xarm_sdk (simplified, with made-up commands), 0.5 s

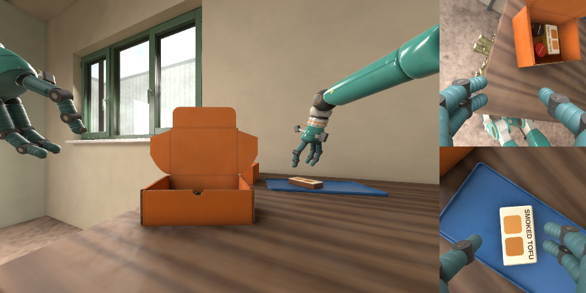R 760 -328 98, 36 11 -93, 43 -90 6, 73, tips 0 -45 145, 12 45 147, -12 44 146. L 439 281 177, 29 -50 -82, -15 -87 47, 60, tips 0 40 145, 12 -38 147, -12 -38 146. Base. Head 0 0. Camera 183 0 160, 100 0 0, 0 -100 0
right.set_servo_cartesian([760.2, -327.6, 98.3, 176.3, -22.0, 27.0])
right.set_gripper_position(490)
right.move_thumb(0.0, -45.4, 145.4)
right.move_index(11.5, 44.7, 146.8)
right.move_middle(-11.5, 44.1, 146.4)
left.set_servo_cartesian([439.3, 281.1, 176.5, 149.9, -19.4, 0.9])
left.set_gripper_position(405)
left.move_thumb(0.0, 39.5, 145.1)
left.move_index(11.5, -37.8, 146.5)
left.move_middle(-11.5, -37.7, 146.3)
base.move(0.0, 0.0, 0.0)
head.move(0.1, -0.1)

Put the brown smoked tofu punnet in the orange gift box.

right.set_servo_cartesian([764.9, -337.7, 93.2, 176.0, -22.1, 27.1])
right.set_gripper_position(493)
right.move_thumb(0.0, -45.7, 145.4)
right.move_index(11.5, 45.0, 146.8)
right.move_middle(-11.5, 44.4, 146.4)
left.set_servo_cartesian([439.2, 281.2, 176.5, 149.8, -19.4, 0.9])
left.set_gripper_position(411)
left.move_thumb(0.0, 39.6, 145.0)
left.move_index(11.5, -38.1, 146.6)
left.move_middle(-11.5, -38.4, 146.0)
